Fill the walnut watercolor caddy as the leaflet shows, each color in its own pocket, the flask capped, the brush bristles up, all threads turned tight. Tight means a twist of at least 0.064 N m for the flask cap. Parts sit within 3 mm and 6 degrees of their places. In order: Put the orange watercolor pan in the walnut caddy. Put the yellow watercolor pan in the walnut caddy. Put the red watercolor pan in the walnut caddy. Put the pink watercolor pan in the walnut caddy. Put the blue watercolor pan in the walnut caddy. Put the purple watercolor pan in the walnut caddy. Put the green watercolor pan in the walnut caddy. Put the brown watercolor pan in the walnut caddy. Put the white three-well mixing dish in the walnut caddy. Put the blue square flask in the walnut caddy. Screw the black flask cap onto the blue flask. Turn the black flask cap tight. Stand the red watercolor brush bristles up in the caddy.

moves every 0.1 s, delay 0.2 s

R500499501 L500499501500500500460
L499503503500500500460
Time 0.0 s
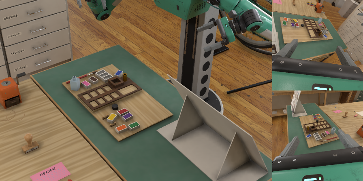C537 R448725717524531408407480469110e449781824 L567725639409541498487477596110e677753690

L497510505500500500460
L491522509500500500467
L484533512
L478541512
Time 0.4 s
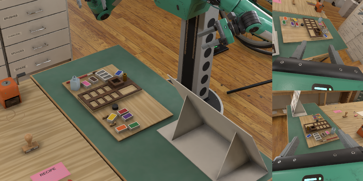C537 R448724717524531408407480469110e449781824 L566730641409541498487476596048e677754693

L472542510
L467540507e498499492
L462536504
L458532501
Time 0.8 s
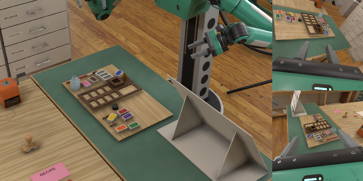C537 R448724717524531408407480469110e449781824 L556745644409541498488476596048e677757695

L455528497
L453524492
L452520489
L452516486
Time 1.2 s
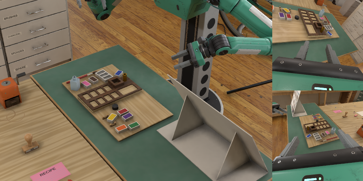C537 R448724717524531408407480469110e449781824 L535760644409541499488476596048e671754678

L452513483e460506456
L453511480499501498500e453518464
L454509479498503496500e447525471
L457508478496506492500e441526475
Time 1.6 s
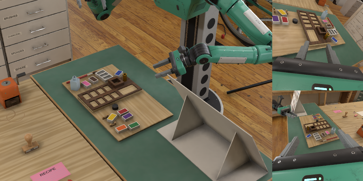C537 R448724717524531408407480469110e449781824 L518766638409542499488476596048e660754664

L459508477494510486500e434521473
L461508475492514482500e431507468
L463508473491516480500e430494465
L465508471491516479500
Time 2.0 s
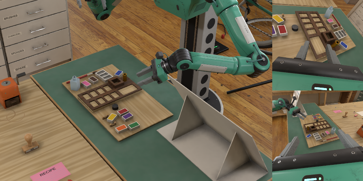C537 R448724717524531408407480469110e449781824 L497771628419558507499486599048e628764649

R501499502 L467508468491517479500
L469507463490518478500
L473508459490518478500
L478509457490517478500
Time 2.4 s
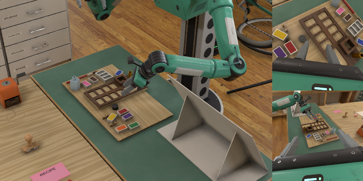C537 R448724717524531408407480469110e449781824 L484775616439578515519496598048e606760639

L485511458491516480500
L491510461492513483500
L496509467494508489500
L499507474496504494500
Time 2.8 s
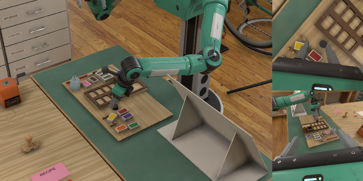C537 R448725718524531408407480469110e449781824 L475780596472595515544499590048e571743633

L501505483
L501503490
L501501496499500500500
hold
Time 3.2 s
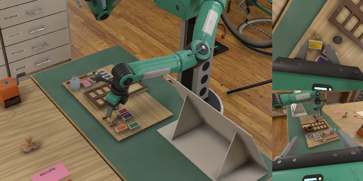C537 R448724718524531408407480469110e449781824 L475782588478597513547499588048e564738634

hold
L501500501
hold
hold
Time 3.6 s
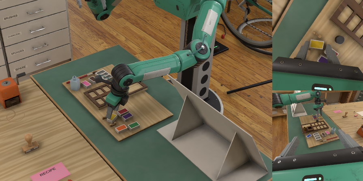C537 R448724718524531408407480469110e449781824 L475782587478597512547499588048e563738634

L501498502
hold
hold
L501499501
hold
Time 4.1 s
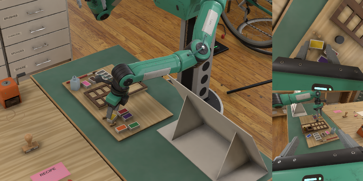C537 R448724718524531408407480469110e449781824 L475783588478597512547499588048e564738634

L501499500500498500496
L503498498500494499500
L506498495500487497500
L509498490500478494500
L512497486500472492500
L514496483500469492500
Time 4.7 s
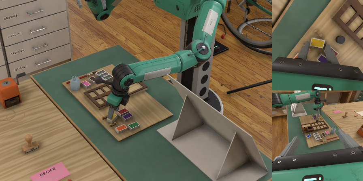C537 R448724718524531408407480469110e449781824 L476782586480597510535498594044e564737633

L515497483500468492500e490494501
L515497483501468491500e486492504
L515498485501468491500
L514499486500470492500
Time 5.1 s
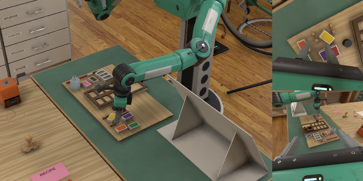C537 R448724718524531408407480469110e449781824 L481782579487599503496496600044e563735633

L512501489500474493500
L508502493500483495500
L504502497499491497500
L502500500499497499500
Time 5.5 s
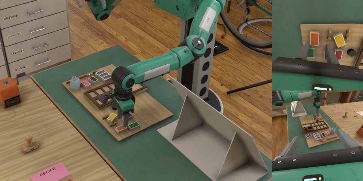C537 R448724718524531408407480469110e449781824 L487782572499600501451499587044e557731634

hold
hold
hold
hold
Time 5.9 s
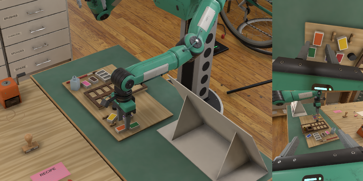C537 R448724718524531408407480469110e449781824 L487782572501600500447500585044e557731634

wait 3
L501502501
L501507501
L500510501
L500510501
L501508501
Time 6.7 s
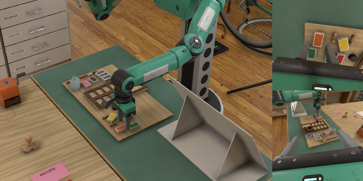C537 R448724718524531408407480469110e449781824 L487785571501600500447500585044e556731635

L502505502499500500472
L501502502
hold
hold
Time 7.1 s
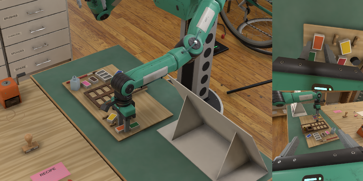C537 R448724718524531408407480469110e449781824 L487788572501600500447501585026e556733635

L501499501
L501494502
L500488504500502500500
L496481512501510500500
L490478523502519499500
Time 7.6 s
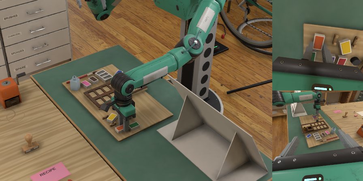C537 R448725718524531408407480469110e449781824 L487787572501600500448501585025e557732635

L484482536502527498500
L479488546502533498500
L478494551503536497500
L477495551504537497500e486507509
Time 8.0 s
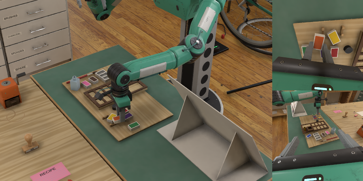C537 R448724718524531408407480469110e449781824 L483780580502600501470500595025e558732634

L476496551503537497500
L476496551503536498500
L477496551503537498500
L478497550503537497500
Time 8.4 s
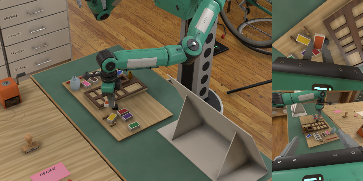C537 R448724718524531408407480469110e449781824 L474778601507600502522496598025e555735637

L479500545503534497500
L482503539503530498500
L489504525502521499500
L495503513501511500500
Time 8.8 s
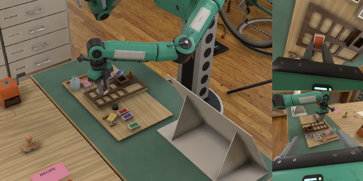C537 R448724718524531408407480469110e449781824 L464778621513599501567491573025e548736640

L499501505501504500500
hold
L501500500
hold
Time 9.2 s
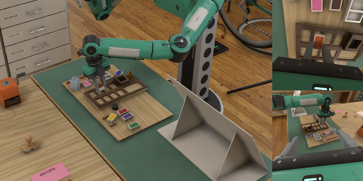C537 R448724718524531408407480469110e449781824 L461780628514599501581488557025e545736642

hold
L502501500
L502503500
L502505499
L501505499499500500500
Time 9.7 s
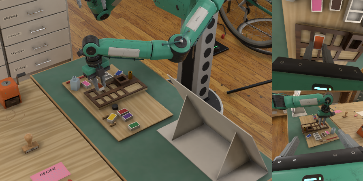C537 R448724718524531408407480469110e449781824 L461780628514599501581488558025e545737642

L501505500
L500503501
L499502501
L499501501500500503500e501506502
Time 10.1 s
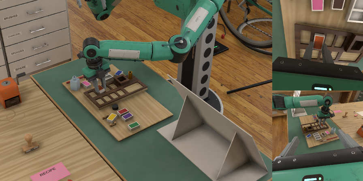C537 R448724718524531408407480469110e449781824 L461783628514599500581488558025e545737642

L501501501500500508500
L502502501499500510500
L502502501499500508500
L502502501500499505500
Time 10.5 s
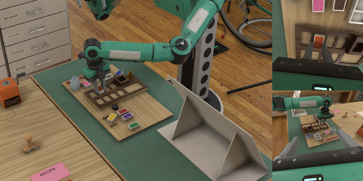C537 R447725718524531408407480469110e449781824 L461784628507600500581494558025e550741641

L501501500
L501500500500500501510
L501500500500500500507
hold
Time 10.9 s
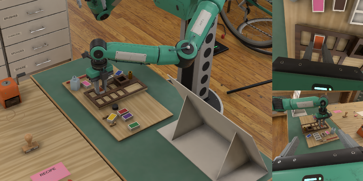C537 R448724718524531408407480469110e449781824 L461785628501600499581499558025e552742640

hold
hold
hold
L501493500
L502487499
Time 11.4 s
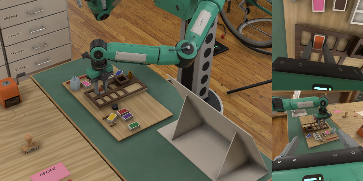C537 R448724718524531408407480469110e449781824 L461785628501600499581499558032e552742640

L504482491501497502500
L508482482503493504515
L512488470504489505500
L515496462505487505500
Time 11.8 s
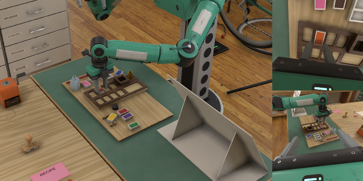C537 R447724718524531408407480469110e449781824 L462780625499600500580500561032e553741639

L516500458505487506500
L517501456505487506500
L517502456505486506500
L516503457504486506500
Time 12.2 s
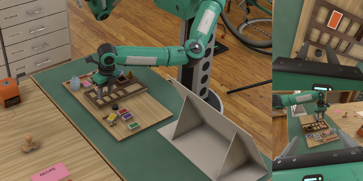C537 R448725718524531408407480469110e449781824 L467778609491599507567501574047e559739636

L515504461504487506500e504500499
L513505466504489506500
L509505478503492504500
L505503489501496502500
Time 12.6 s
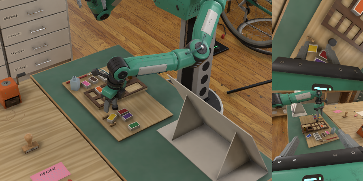C537 R448724718524531408407480469110e449781824 L474781590480597512550500586047e563738634

L502501497
L501500500499499500500
hold
hold
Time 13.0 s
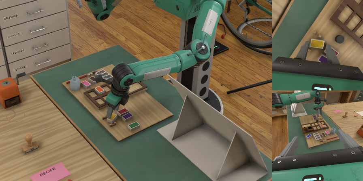C537 R448724718524531408407480469110e449781824 L475782587478597512547500588047e564738634

L500503502
L499508502
L499511502
L500510501
